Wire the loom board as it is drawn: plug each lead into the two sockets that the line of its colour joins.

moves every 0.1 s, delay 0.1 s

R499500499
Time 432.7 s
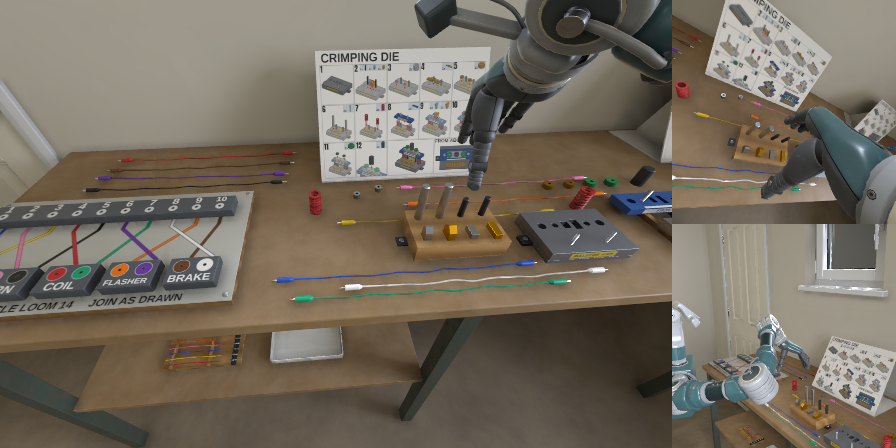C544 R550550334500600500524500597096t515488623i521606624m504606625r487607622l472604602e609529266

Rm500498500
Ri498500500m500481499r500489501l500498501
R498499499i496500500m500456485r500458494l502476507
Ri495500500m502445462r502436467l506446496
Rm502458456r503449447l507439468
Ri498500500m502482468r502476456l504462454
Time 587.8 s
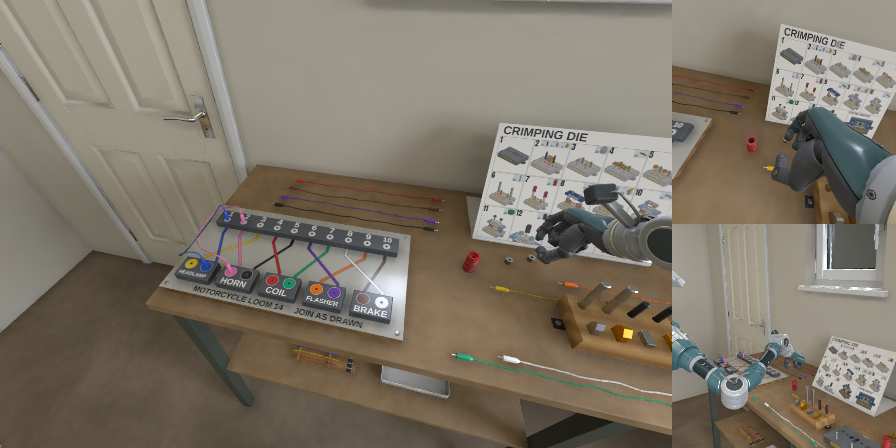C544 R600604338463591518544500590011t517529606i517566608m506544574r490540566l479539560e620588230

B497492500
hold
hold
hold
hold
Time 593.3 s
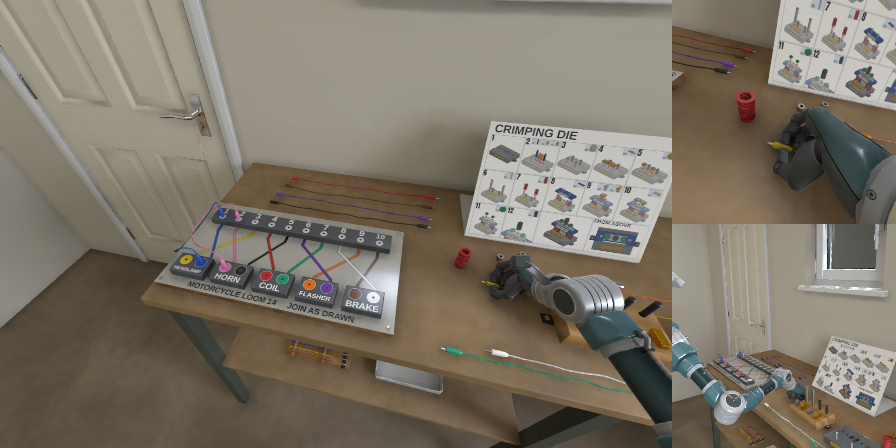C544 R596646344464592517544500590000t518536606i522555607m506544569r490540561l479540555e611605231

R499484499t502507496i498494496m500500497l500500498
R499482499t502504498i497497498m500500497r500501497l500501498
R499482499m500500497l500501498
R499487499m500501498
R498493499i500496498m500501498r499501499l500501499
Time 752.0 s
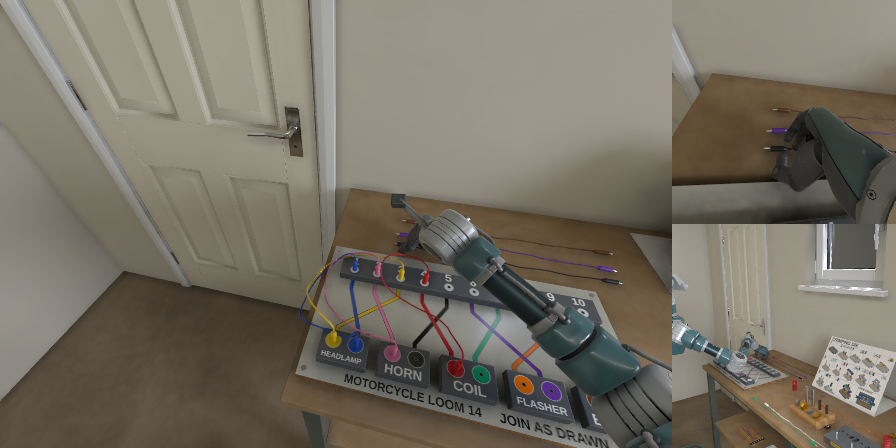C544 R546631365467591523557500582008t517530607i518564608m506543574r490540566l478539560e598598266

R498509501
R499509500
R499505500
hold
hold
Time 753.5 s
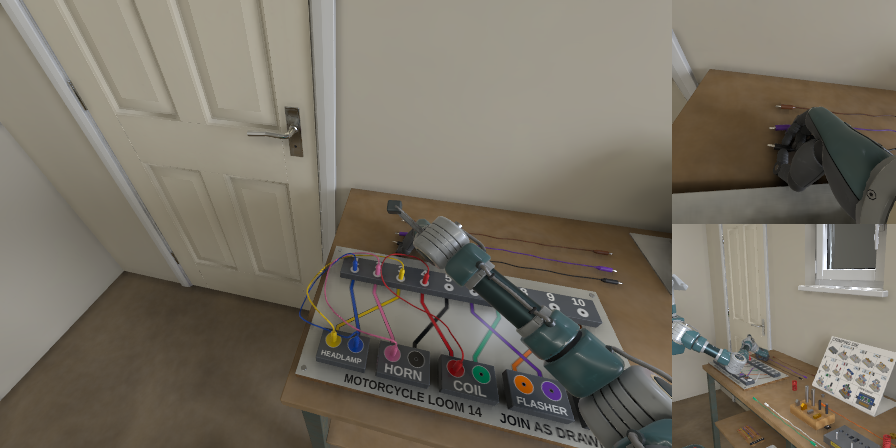C544 R546636367467591524558499581000t518535605i519556607m506543574r490540565l479539559e596600267

Rt500511495i501490495m500500497r500500497
Rm500500497r500500497l500500498
R499499499m500500497l500500498
R499496499m500500497r500500497l500500498e503495502
R499490499
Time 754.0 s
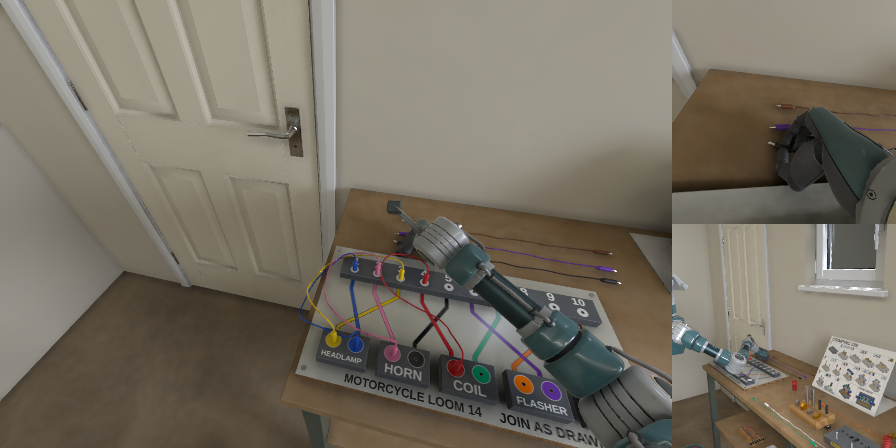C544 R546636367467591524558499581000t518536605i519555607m506543569r490540561l479540555e596600267

R499484499t500507497i501493497m500500497r500501497l500501498
R499482499t500504498i501496498m500500497l500501498
R499483499r500501498l500501498
R499487499m500501498r500501498l500501498
R499493499
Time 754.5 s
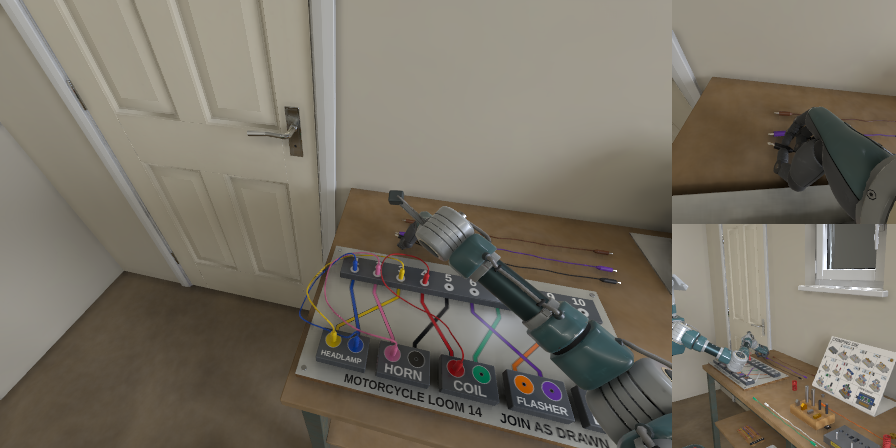C544 R546629367467591524558499581000t518536606i519555608m506543564r490541557l478541552e597597268

hold
Rm500501499r499502499
hold
hold
R498492499499497498500
R498482500498493497500
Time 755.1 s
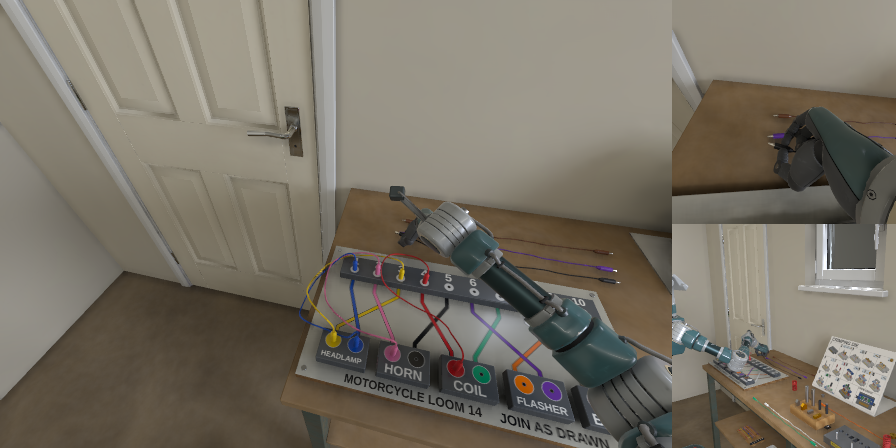C544 R546627366467591524558500582000t518536606i519555608m506545562r490543556l478542551e597596268

R497471500497488495500
R497465500496485493500
R496460500496483491500
R496459500496483491500e502469515
R496459500497483491500e501469514
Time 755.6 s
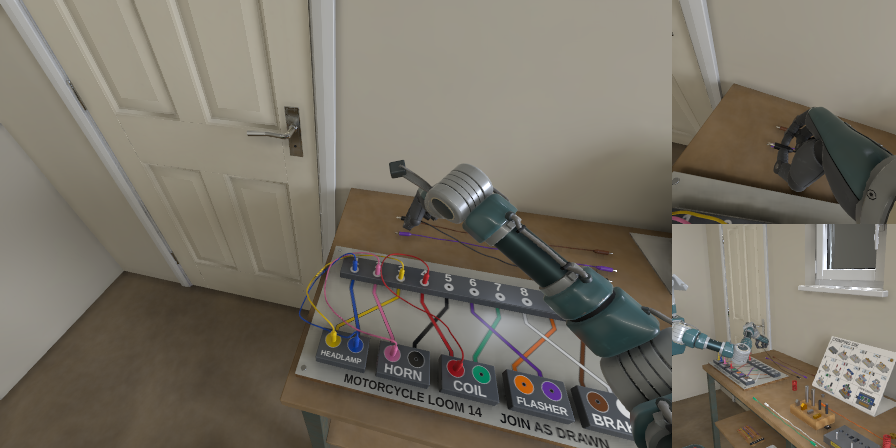C544 R545611366474596511537500593000t518536606i519555608m506545562r490543556l478542551e599587273

R497459500498483491500e500472512
R497460499498482490500e499473511
R498459498499482490500
R501459497499483490500
R503460496500483491500
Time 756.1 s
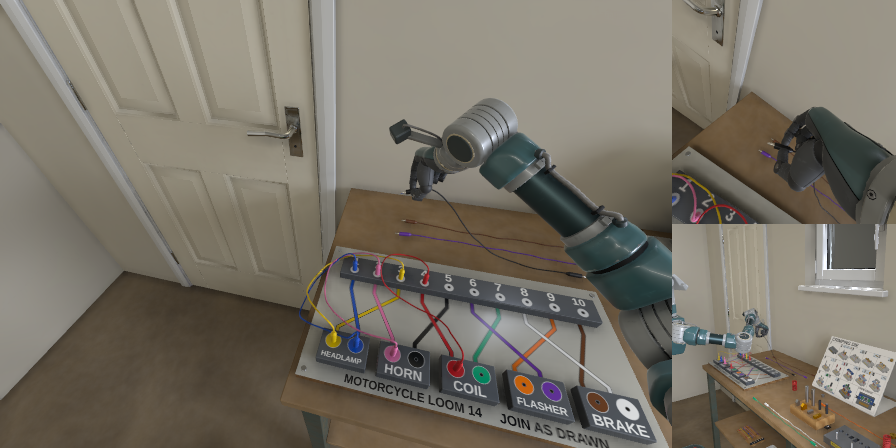C544 R545591366488599501506500600000t518536606i519555608m506545562r490543556l478542551e599572279

R504461495501482491500
R505461495501482490500
R507461494502483490500
R508461493502483490500
R509462492503483491500
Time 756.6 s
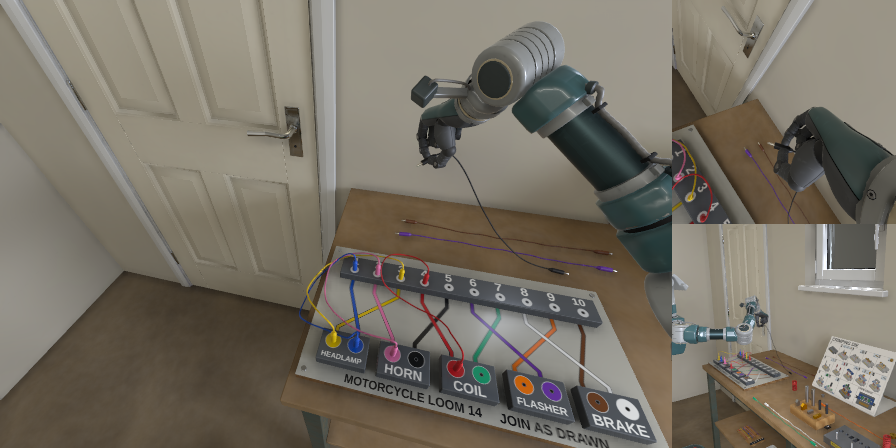C544 R549571364504600501476500597000t518536606i519555608m506545562r490543556l478542551e599560281

R509462493504483491500
R509462492504483491500e502478498
R509461492504482491500e502477497
R509462492505482491500
R509462492506483492500
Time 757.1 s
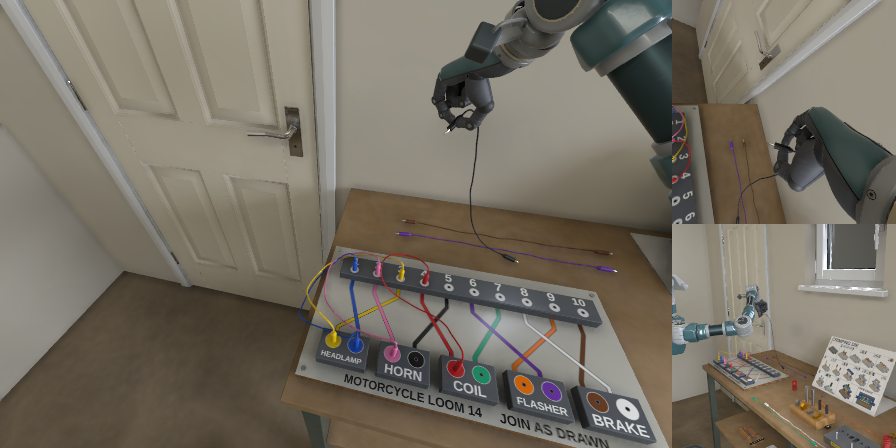C544 R555551361518598511447500585000t518536606i519555608m506545562r490543556l478542551e600549280

R509462492506483492500
R509462492507483493500
R507464493507482493500
R506465494507483493500
R502468496508483493500
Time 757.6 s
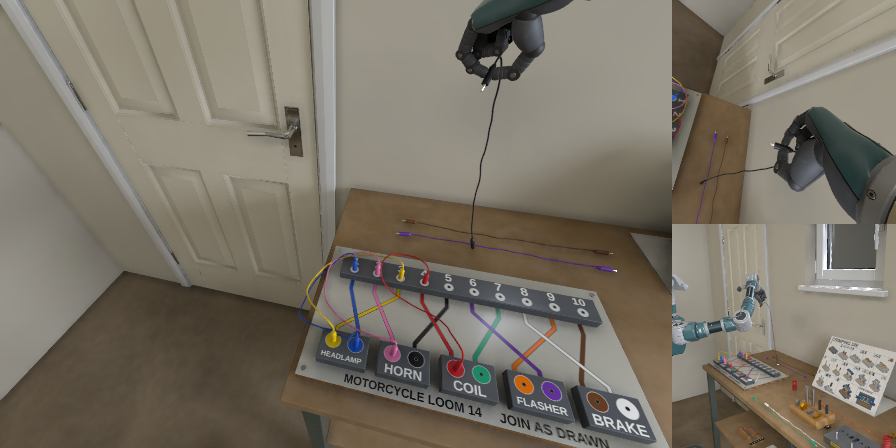C544 R560532359524593529423500564000t518536606i519555608m506545562r490543556l478542551e600540279

R498472499508483494500
R494477502507485496500
R490481506506488497500
R483484510505491497500
R477487514505493497500
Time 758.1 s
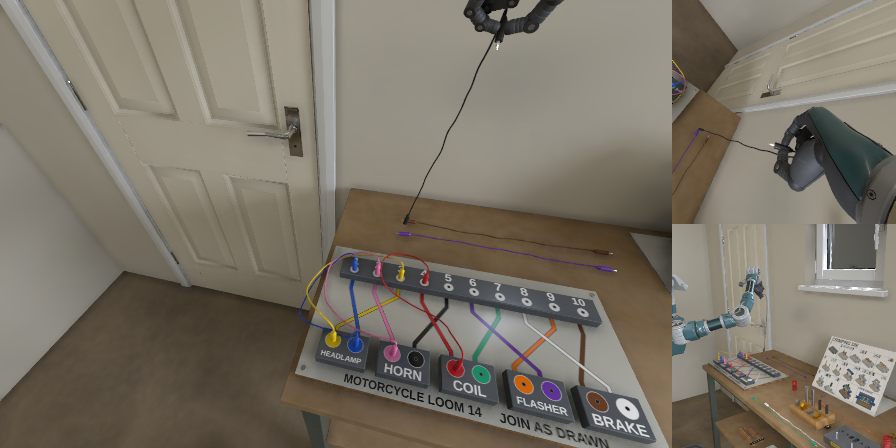C544 R558520361521586546409500542000t518536606i519555608m506545562r490543556l478542551e597534280

R472493517504494498500
R471497517504495499500e483494510
R472500517503496499500
R473500517503496499500
R472500518503496499500
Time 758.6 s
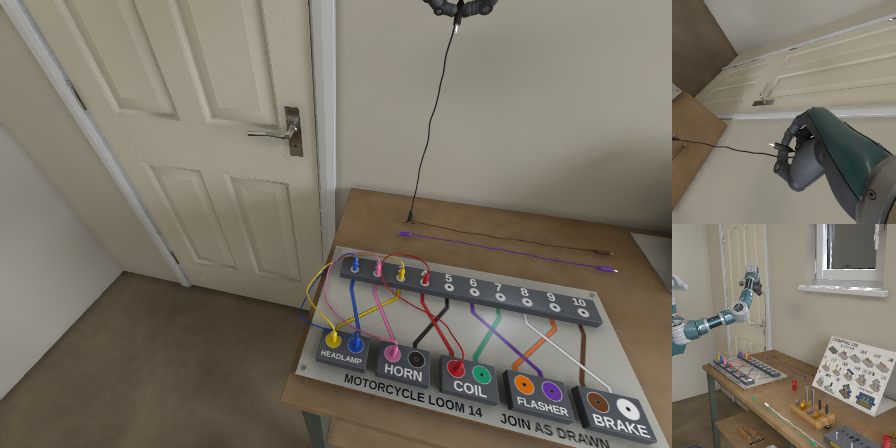C544 R545517370519583553406500533000t518536606i519555608m506545562r490543556l478542551e588530286

R471500518504496499500
R471500517504496499500
R472501517503496499500
R472501517503496499500
R472501517503496499500
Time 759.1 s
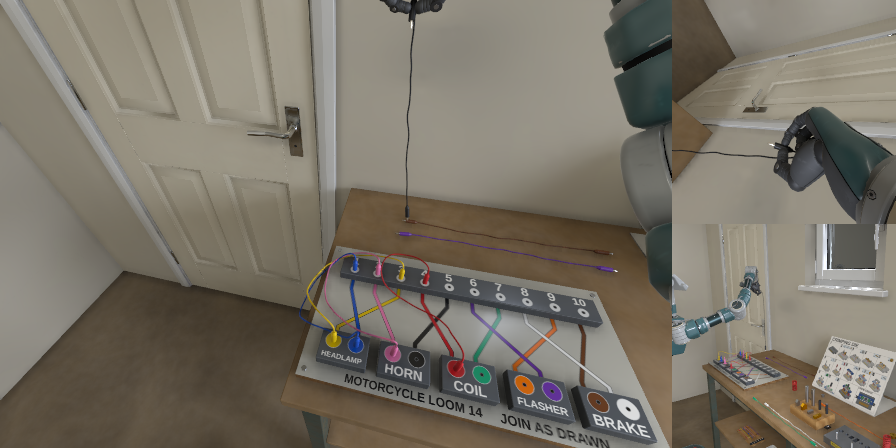C544 R532518380516580558403500526000t518536606i519555608m506545562r490543556l478542551e576528291

R472501517504496499500
R472501517504496500500
R472501517503496500500
R472500517503496499500e468488503
R474500516503496499500e468485500
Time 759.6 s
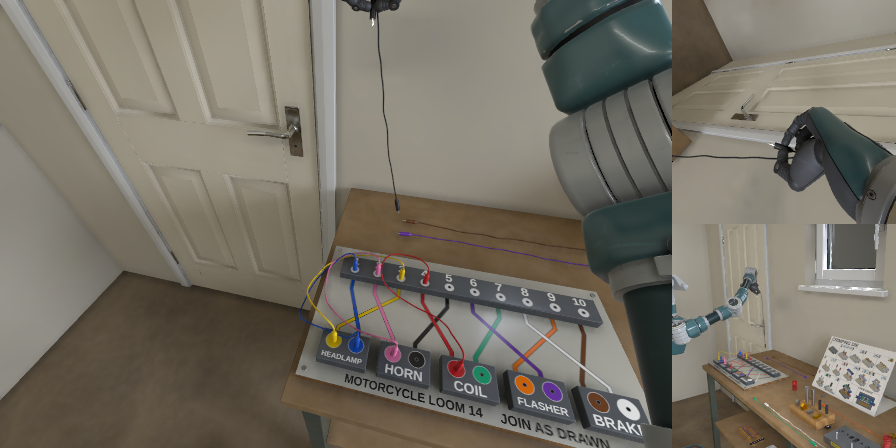C544 R518518389512577563402500519000t518536606i519555608m506545562r490543556l478542551e562526295

R478500513503497500500e470486499
R487500507502498500500e480492499
hold
hold
hold
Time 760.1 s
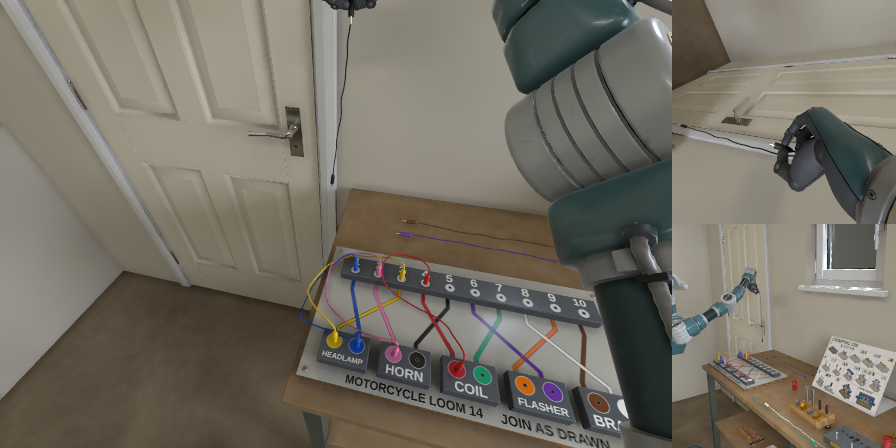C544 R511518395510574566401500515000t518536606i519555608m506545562r490543556l478542551e552521295

hold
hold
R498500497
R498501497
R499501497
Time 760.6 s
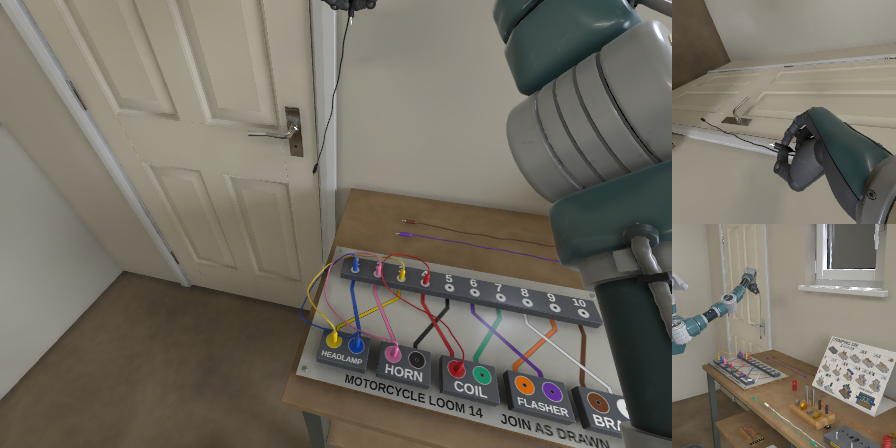C544 R511518394510574566401500515000t518536606i519555608m506545562r490543556l478542551e552521295

hold
hold
hold
R499500497
R505506494
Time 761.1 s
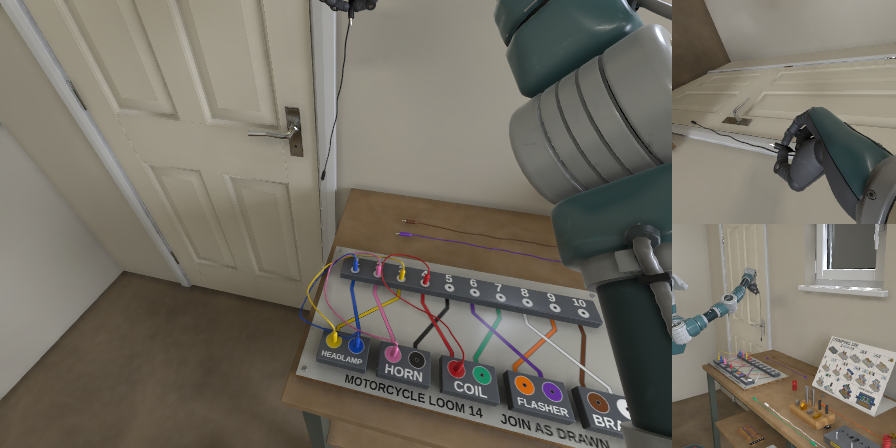C544 R511519394510574566401500515000t518536606i519555608m506545562r490543556l478542551e553521295

R512515490e532516501
R523525485e548525499
R530530479e555530495
R537528474t501506497e557531488
R541522470t501507496i501495498e554527483
